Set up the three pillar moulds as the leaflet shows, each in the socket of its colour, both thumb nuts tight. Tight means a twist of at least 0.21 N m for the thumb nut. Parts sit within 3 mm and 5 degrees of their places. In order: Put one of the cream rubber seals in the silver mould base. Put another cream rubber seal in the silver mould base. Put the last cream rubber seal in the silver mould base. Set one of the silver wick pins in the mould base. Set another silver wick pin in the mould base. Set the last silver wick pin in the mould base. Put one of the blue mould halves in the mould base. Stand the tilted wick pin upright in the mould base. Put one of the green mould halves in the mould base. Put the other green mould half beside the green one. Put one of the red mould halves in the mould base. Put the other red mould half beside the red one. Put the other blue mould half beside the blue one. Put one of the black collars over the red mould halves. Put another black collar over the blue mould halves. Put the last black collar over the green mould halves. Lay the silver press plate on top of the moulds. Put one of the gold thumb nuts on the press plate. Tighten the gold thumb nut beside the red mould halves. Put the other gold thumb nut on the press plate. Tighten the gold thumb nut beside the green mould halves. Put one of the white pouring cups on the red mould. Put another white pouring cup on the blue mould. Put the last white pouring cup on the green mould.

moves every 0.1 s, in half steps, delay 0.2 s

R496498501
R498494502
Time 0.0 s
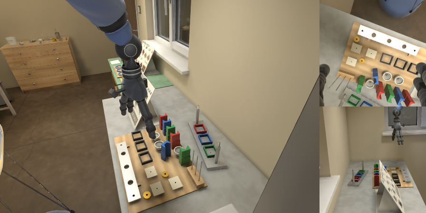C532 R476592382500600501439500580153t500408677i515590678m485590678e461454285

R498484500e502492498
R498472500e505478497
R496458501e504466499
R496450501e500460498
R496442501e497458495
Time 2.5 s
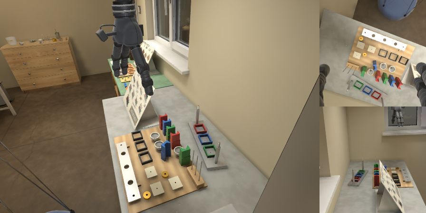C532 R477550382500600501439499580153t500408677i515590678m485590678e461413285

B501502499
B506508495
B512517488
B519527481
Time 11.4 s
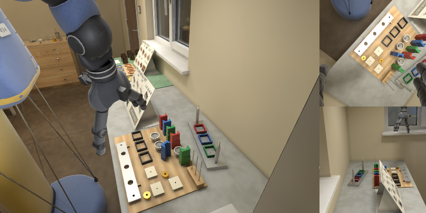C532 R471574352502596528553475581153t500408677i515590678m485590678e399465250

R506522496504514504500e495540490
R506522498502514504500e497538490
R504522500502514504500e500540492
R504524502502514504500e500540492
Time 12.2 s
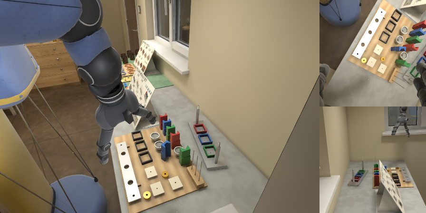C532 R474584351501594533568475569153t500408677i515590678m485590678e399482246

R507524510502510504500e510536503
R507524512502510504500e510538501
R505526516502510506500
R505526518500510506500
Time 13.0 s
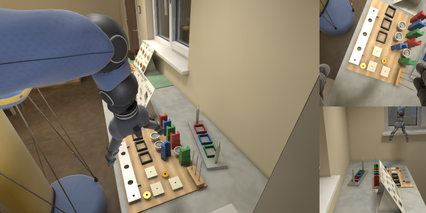C532 R479596356498593536579480557153t500408677i515590678m485590678e406497248

R507522522500506506500
R498496500500500500500
hold
hold
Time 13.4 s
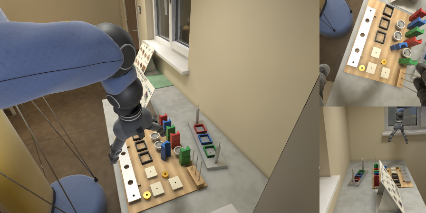C532 R480598358498593536581481555153t500408677i515590678m485590678e408501249

R496498502
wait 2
B500506500
B500520499
B500536499
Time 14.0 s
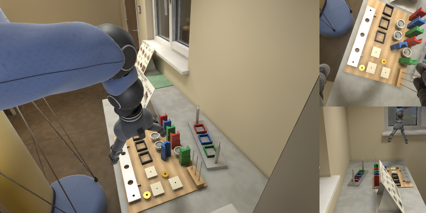C532 R480598359497593536581481555153t500408677i515590678m485590678e408501250

B500545499
B499547499
B499539499
B500524500
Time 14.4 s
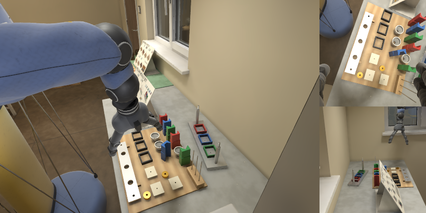C532 R474598373498593536581481555153t500408677i515590678m485590678e402501266

hold
hold
hold
hold
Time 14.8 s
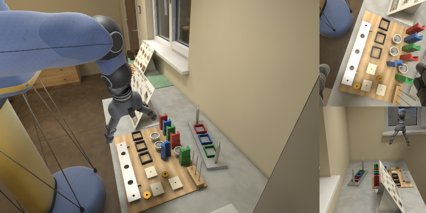C532 R471599379497593536582481555153t500408677i515590678m485590678e399500271

hold
hold
hold
hold
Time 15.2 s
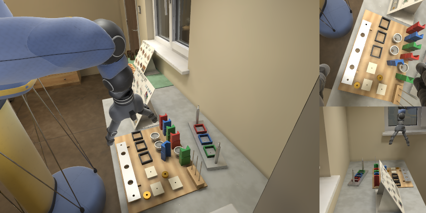C532 R471598380498593536581481555153t500408677i515590678m485590678e400501271

hold
hold
hold
hold
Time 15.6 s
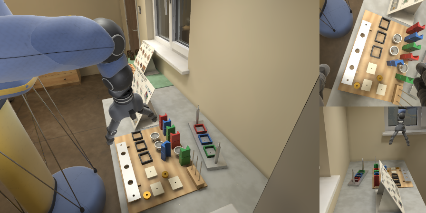C532 R471598379498593536581481555153t500408677i515590678m485590678e400501271

R498498502
hold
R500500502500502500500
R500502502
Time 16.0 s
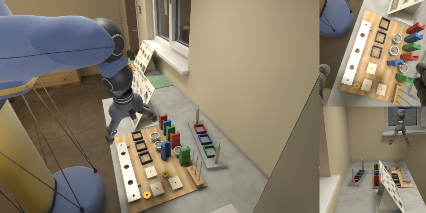C532 R471598380498593536581481555153t500408677i515590678m485590678e400501271

R502504502500502502500
R502504504
R504504504498502500500
R504506504498502500500
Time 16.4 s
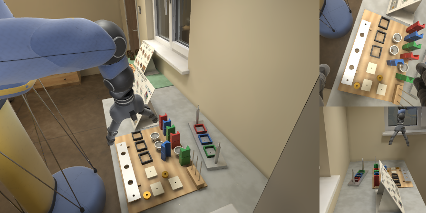C532 R472600380497593536582482554153t500408677i515590678m485590678e401502272

R506506504498504502500
R506508504
R508508505500504502500e510506503
R508510505e512502503
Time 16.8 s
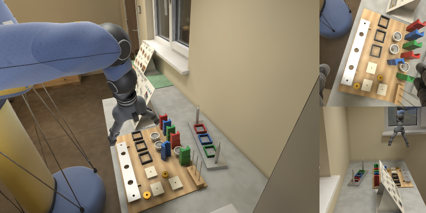C532 R474601380497593535584483552153t500408677i515590678m485590678e403505273

R510508505498504502500e510504505
R508510505e514508507
R510510505496504502500e517510509
R510512507e521510511
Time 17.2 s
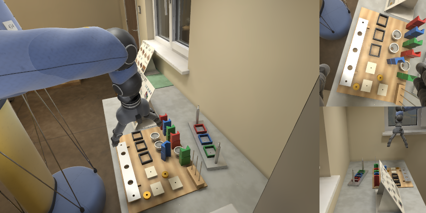C532 R476604381496594535585485550153t500408677i515590678m485590678e406506274

R512512507496504502500e519512511
R514510505e519510511
R514510505496504502500e523504513
R514508507496504502500e523500513
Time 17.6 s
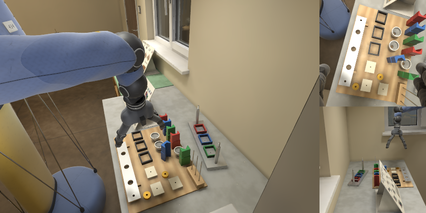C532 R479607382495594533587488548153t500408677i515590678m485590678e410508277

R516508507496504500500e521506513
R516508505494502500500e521506513
R516508505494502500500e527500516
R518506505494504500500e529498518
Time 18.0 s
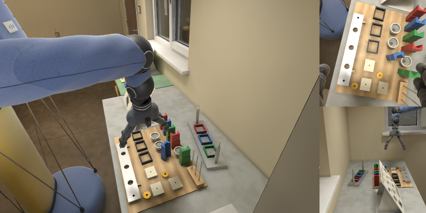C532 R483610383495595531588490546153t500408677i515590678m485590678e415509280

R518504503494504500500e523498515
R518504503494502500500e525498516
R520502501492502501500e525494516
R520500499492504501500e527492518
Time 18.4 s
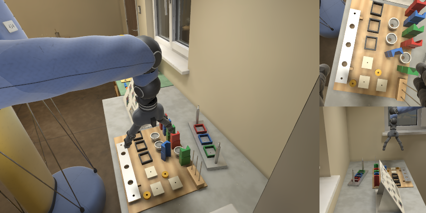C532 R487612383494596527589493545153t500408677i515590678m485590678e420508283

R522500499492504501500e527490518
R522498497492504499500e527488518
R522496495492502499500e527488518
R520494495492502499500e523488517
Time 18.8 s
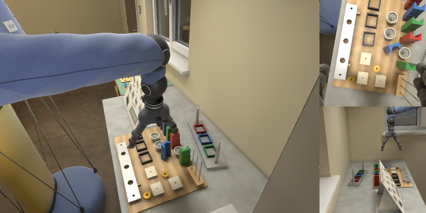C532 R492613383494597522590496543153t500408677i515590678m485590678e425506287

R522494493490504499500e525486518
R521492491490504499500e525482518
R522490493492502499500e523482517
R521490491492502497500e517482513
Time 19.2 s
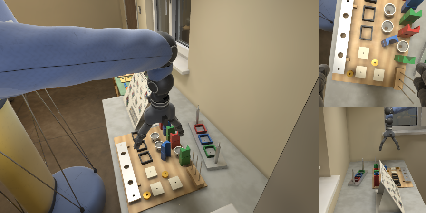C532 R497612381495599516591498541153t500408677i515590678m485590678e430503290

R519490489492504497500e519484513
R519488489492504499500
R519488489492502499500
R517490487492502499500
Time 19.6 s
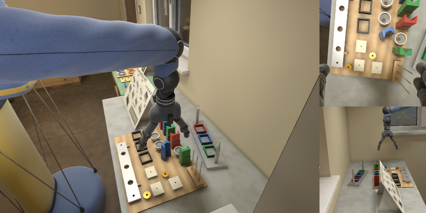C532 R502610378497599511592499539153t500408677i515590678m485590678e433499293

R515486489492504497500
R513486489492504497500
R513486489494502496500
R513486489494502498500
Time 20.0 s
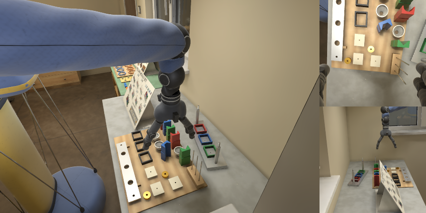C532 R506609376498600506593500537153t500408677i515590678m485590678e435498295

R511488491494502498500
R510490493
R506490494496500498500
R504490494496502498500
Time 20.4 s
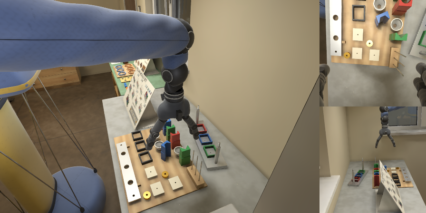C532 R509607373499600502593500536153t500408677i515590678m485590678e437498296

R504492496
R502494498
hold
hold
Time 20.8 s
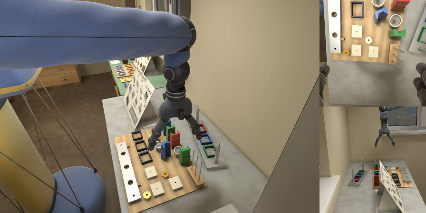C532 R511606372500600501594500535153t500408677i515590678m485590678e437497296

R498502500t500501500i500499500m500499500
R498508500t500510500i500490500m500490500
R496516500t500512500i500488500m500488500
R496520500t500510499i500489499m500489499
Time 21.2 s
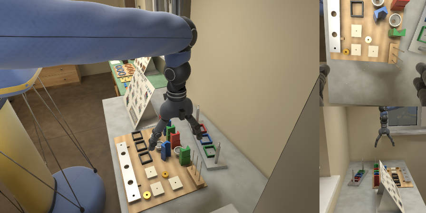C532 R511607371500600501594500535153t500412677i515587679m485587679e437498296

R498524500t500508499i500490499m500490499
R500524500t500507500i500489500m500489500
R498526500t500506500i500488500m500488500
R496526502t500506500i500488500m500488500e508498505
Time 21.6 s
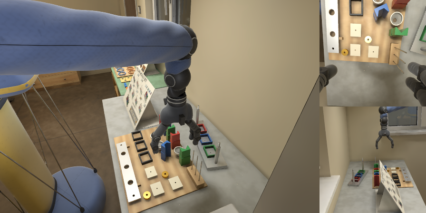C532 R512612371500600501594500535124t500425677i515571678m485571678e438500297

R498526502t500507500i500488500m500488500
R498524500t500508500i500488500m500488500
R498524500t500509500i500488500m500488500
R498526500t500509500i500488500m500488500
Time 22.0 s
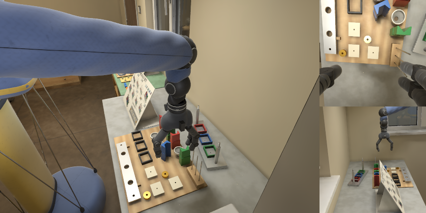C532 R511619371500600500594500535097t500435677i515554678m485554678e439500298

R498530502t500509500i500488500m500488500
R498540500t500510500i500495500m500495500
R498556500t500509500i500495500m500495500
R498572500t500511500i500496500m500496500
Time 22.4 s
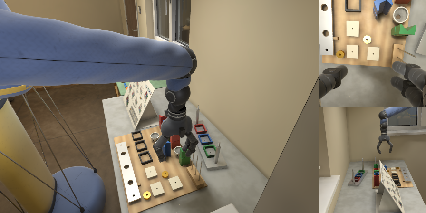C532 R512627371500600500594500535074t500446677i515543678m485543678e440502299

R496588500t500512500
R496596500t500505499i500495499m500495499
R496590500500500498500t500502500i500499500m500499500
R496578500t500505500i500497500m500497500
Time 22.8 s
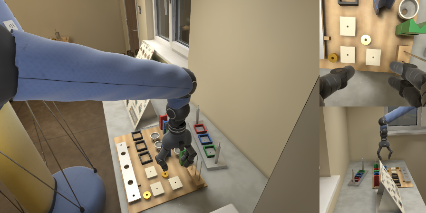C532 R512644371499600500594501535059t500457677i515539678m485539678e443510303

R496556502t500512498i500493499m500493499
R496536500t500501500i500501500m500501500
R496514500
Rt500495501e504500504
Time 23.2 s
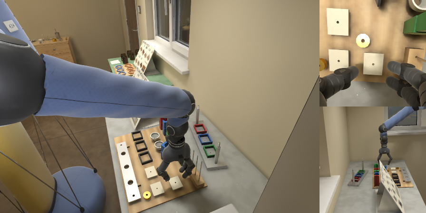C532 R512657371499600500594501535048t500464676i515534677m485534677e445515306

hold
hold
hold
hold
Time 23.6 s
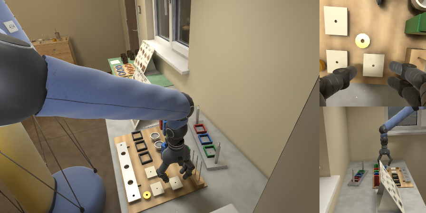C532 R512658371500600500594500535057t500460676i515538678m485538678e445515306

R498506500
R498516500
R498526502
R498528502
R498528502
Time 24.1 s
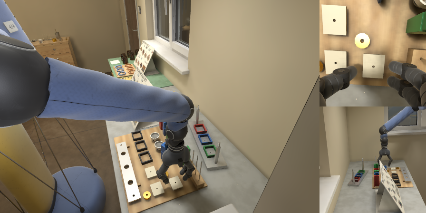C532 R512662371500600500594500535057t500460676i515539678m485539678e446517307

R498522500
R498516500
R496510500
hold
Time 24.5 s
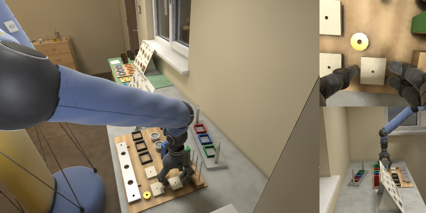C532 R512667371500600500594500535057t500460676i515539678m485539678e447519309

hold
hold
Rt500505500i500495500m500495500
hold
Rt500505500
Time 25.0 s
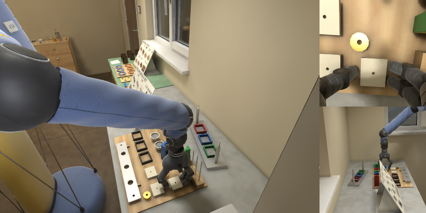C532 R512668371500600501594500535055t500461676i515538678m485538678e447520309

Rt500505500i500496500m500496500
Rt500505500i500496500m500496500
Rt500501500i500500501m500500501
Rt500503499i500498500m500498500
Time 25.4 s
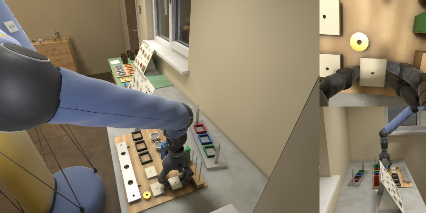C532 R512668371500600501594500535046t500466677i515533678m485533678e447520309

Rt500504499
Rt500505499i500496499m500496499
R498498500
hold
